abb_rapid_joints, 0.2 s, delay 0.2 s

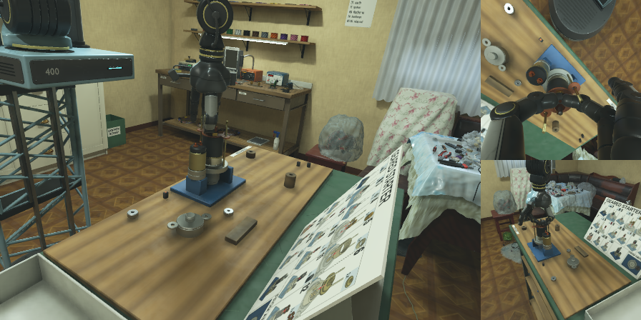R joints 17 31 31 129 -25 28 -93, 535 107 194, -4 6 -100, -59 80 7, 4, tips 0 -16 157, 30 95 176, 0 11 159, -30 98 175. Torso joints 629. Base. Camera 913 -564 426, -35 86 -38, 91 41 10
MoveAbsJ [16.5,30.9,31.4,128.6,-25.0,28.3,-92.6], vmax, fine, tool0;
g_MoveTo 3.6;
Set_thumb [0.0,-16.0,157.1];
Set_index [30.3,94.8,176.0];
Set_middle [0.0,10.8,159.3];
Set_ring [-30.3,98.5,175.1];
Set_torso [628.5];
Set_base [0.0,0.0,0.0];

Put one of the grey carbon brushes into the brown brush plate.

MoveAbsJ [16.1,31.5,30.9,128.6,-25.5,27.7,-92.2], vmax, fine, tool0;
g_MoveTo 0.0;
Set_thumb [0.0,-10.1,154.4];
Set_index [30.3,94.6,176.1];
Set_middle [0.0,0.8,154.1];
Set_ring [-30.3,98.1,175.3];
